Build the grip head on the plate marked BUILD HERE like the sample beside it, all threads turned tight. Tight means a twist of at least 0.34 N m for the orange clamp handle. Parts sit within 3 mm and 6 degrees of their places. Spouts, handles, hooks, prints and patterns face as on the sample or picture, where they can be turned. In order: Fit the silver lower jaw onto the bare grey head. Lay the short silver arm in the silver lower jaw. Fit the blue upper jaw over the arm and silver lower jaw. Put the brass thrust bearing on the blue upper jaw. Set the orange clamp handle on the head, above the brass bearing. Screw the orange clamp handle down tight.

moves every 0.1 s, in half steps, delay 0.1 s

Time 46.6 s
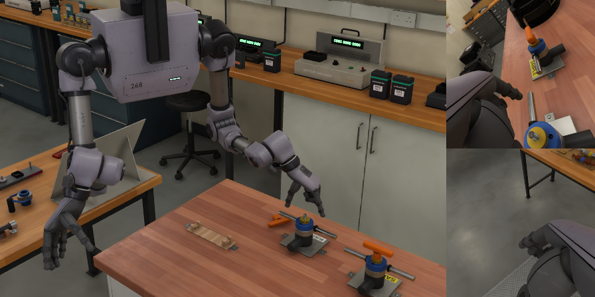C527 R406708520535573441411545504096t515488623i526605624m505606625r484606622l460602603e396708613 L560744628500600499409500542071t515512623i526395625m505457574r489460566l473462560e494710707

L500468500
L499482502
L500492500
hold
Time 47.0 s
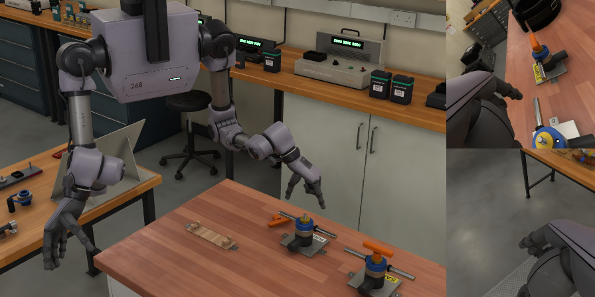C527 R406708520535573441411545504096t515488623i526605624m505606625r484606622l460602603e396708613 L560738628500600499409500542071t515512623i526395625m505457574r489460566l473462560e496710706

L500500500
hold
hold
B498500501
B488500508
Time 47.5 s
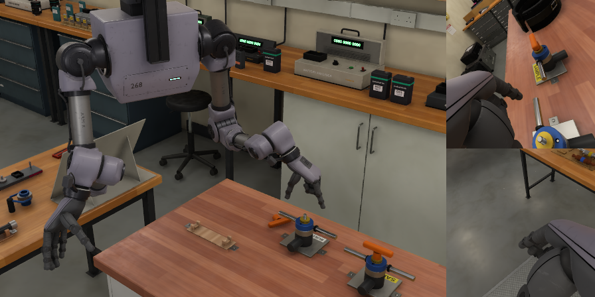C527 R406708520535573441411545504096t515488623i526605624m505606625r484606622l460602603e396708613 L560738628500600499409500542071t515512623i526395625m505457574r489460566l473462560e496710706

B472500518
B458499526
B455499528
B459499526
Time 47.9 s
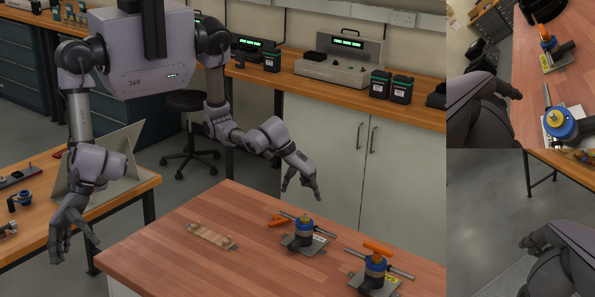C527 R408708527537573442411545500096t515488623i526605624m505606625r484606622l460602603e394708620 L557738643500600500407500537071t515512623i526395625m505457574r489460566l473462560e489710717

B473499518
hold
hold
hold
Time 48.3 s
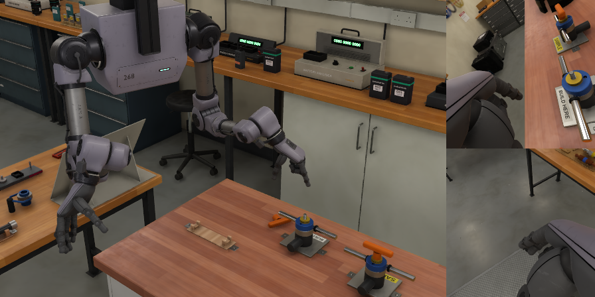C527 R410708538540573445411545495096t515488623i526605624m505606625r484606622l460602603e391708629 L552738661500600499405500532071t515512623i526395625m505457574r489460566l473462560e481710731

hold
hold
hold
L498508499500494500500t500499501i500502501
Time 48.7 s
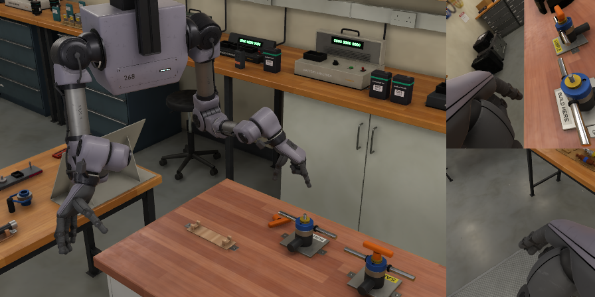C527 R410708536540573444411545495096t515488623i526605624m505606625r484606622l460602603e391708628 L553738660500600499405500532071t515512623i526395625m505457574r489460566l473462560e481710730

L494516499503484499500
L488530496503472499500
L484544496504462497500
L481558497505450498500
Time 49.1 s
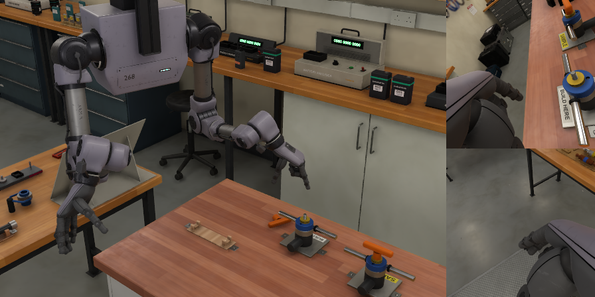C527 R410708536540573444411545495096t515488623i526605624m505606625r484606622l460602603e391708628 L552741659500600500402500521070t515511623i526397625m505457574r489460566l473462560e477711726

L478564495507442499500
L477568493509438500500
L478568495509438500500
L481560497506446501500
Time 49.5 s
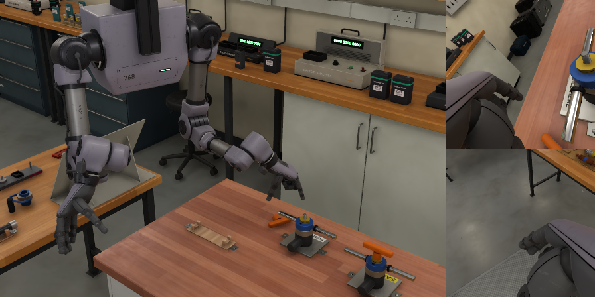C527 R410708536540573444411545495096t515488623i526605624m505606625r484606622l460602603e391708628 L547755659499600505402500481069t515511623i526397625m505457574r489460566l473462560e469711713

L484548496504456502500
L487534498504468502500
L494522499504478502500
L497510501502490501500
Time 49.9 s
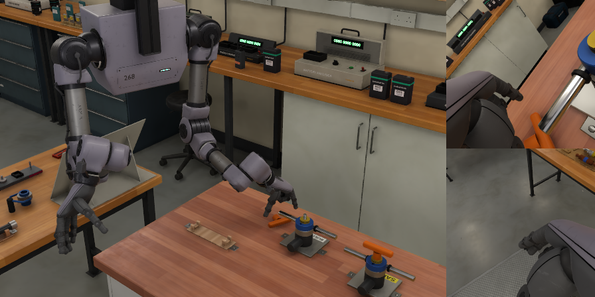C527 R410708536540573444411545495096t515488623i526605624m505606625r484606622l460602603e391708628 L543766658496600508414501449069t515511623i526397625m505457574r489460566l473462560e471711704

hold
L500500500
hold
hold
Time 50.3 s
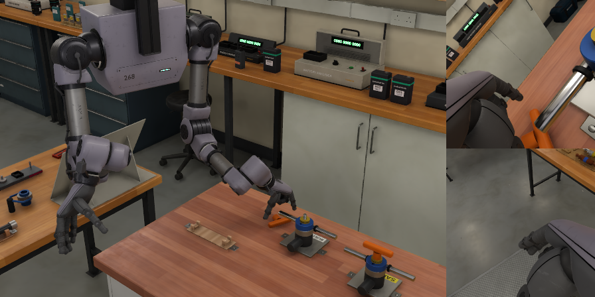C527 R410708536540573444411545495096t515488623i526605624m505606625r484606622l460602603e391708628 L543767658495599509416501445069t515511623i526397625m505457574r489460566l473462560e472711702

hold
L500510500
L500522500
L500532500
L500536500
